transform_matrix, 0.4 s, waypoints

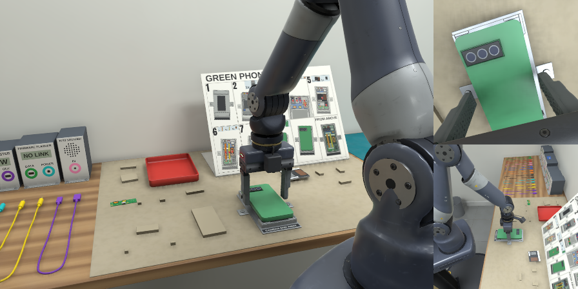R 391 -77 35, 0 0 -100, -45 -89 0, 82. Base. Camera -87 488 427, 71 -62 -34, -67 -74 -3
matrix: 0.891 -0.454 0.002 0.391 -0.454 -0.891 -0.001 -0.077 0.003 0.000 -1.000 0.035; gripper: 0.082
base: 0.000 0.000 0.000

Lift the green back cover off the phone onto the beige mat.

matrix: 0.887 -0.462 0.002 0.391 -0.462 -0.887 -0.002 -0.077 0.002 0.001 -1.000 0.032; gripper: 0.042
